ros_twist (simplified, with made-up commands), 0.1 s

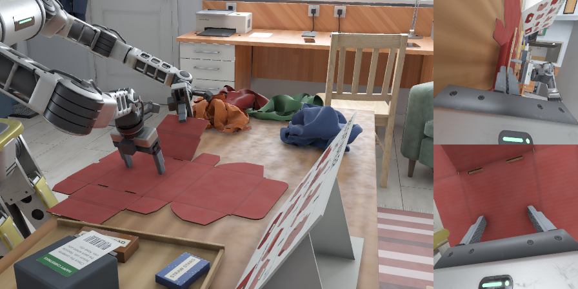R 367 31 18, 16 34 -93, 91 -42 0, 90. L 450 244 73, 9 -94 -33, -16 -35 93, 2. Base. Camera 579 -1168 534, -2 93 -35, 100 2 1

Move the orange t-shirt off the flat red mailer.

right_twist: {linear: {x: 0.000, y: 0.000, z: 0.000}, angular: {x: 0.00, y: 0.00, z: 0.00}}
right_gripper: {position: 0.090}
left_twist: {linear: {x: 0.011, y: 0.017, z: -0.026}, angular: {x: 0.24, y: -0.11, z: 0.00}}
left_gripper: {position: 0.000}
cmd_vel: {linear: {x: 0.000, y: 0.000}, angular: {z: 0.00}}
